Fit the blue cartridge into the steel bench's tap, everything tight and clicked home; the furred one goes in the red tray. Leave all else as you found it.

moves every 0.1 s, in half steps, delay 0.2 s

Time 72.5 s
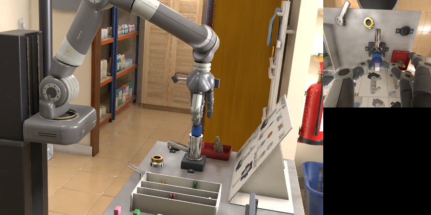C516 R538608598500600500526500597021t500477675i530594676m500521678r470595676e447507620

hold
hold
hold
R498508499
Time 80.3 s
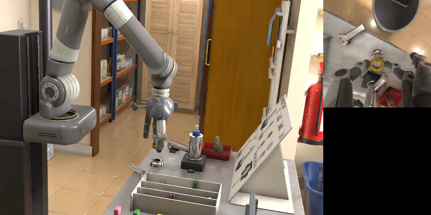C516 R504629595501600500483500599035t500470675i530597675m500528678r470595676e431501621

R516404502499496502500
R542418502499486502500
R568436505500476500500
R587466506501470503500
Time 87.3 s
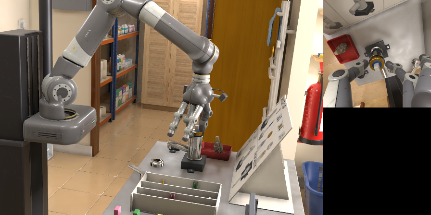C516 R538618597500600500448500415046t500464675i530617663m500534678r470618662e457512640

R500500500502394501500r500502498
R500500500501396498500
R500500500501396498500
R498498499500396500500
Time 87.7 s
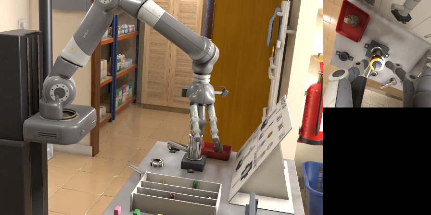C516 R538618597500600500526500403046t500464675i530624657m500534678r470624658e455510634

R500500500500398500500r500503497
R500500500500400500500r500503497
R500498500500400500500r500503497
R500498500500400500500r500506495e497500490
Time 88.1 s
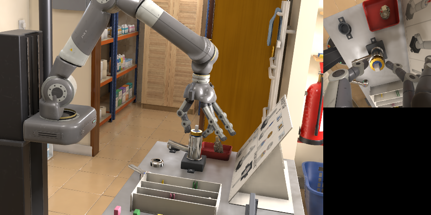C516 R538618597500600500582500443046t500464675i530624657m500534678r470619662e453509629

R500500500500402500500
R500500500500402500500r500507493
R499500497500400500500r500503497
R500500500500400500500r500502498
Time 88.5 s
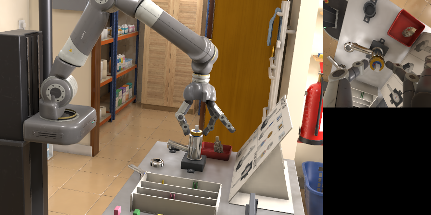C516 R538618598500600500597500526046t500464675i530624657m500534678r470623659e452509626

R500500500500402500500
R500500500500402500500r500504496
R500500500500400500500
R500500500500400500500
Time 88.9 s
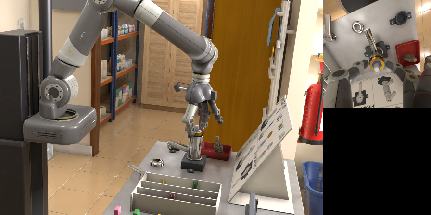C516 R538618597500600500551500586046t500464675i530624657m500534678r470622659e451508622

R500500500498400499500r500504496
R500500500500402500500
R500498500500418500500t500504500m500495500r500503497
R500500500500452500500
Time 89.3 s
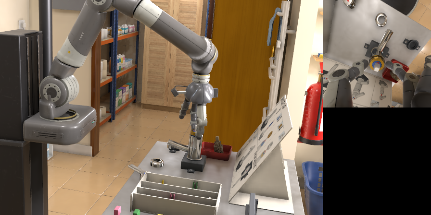C516 R538618597500600500476500597046t500464675i530624657m500534678r470622660e450508619

R500500500500482500500t500504500m500495500
R500500500500496500500t500501500m500499500
Rt500506499i500498502m500490497r500502498
Rt500513497i500493506m500479493r500499501
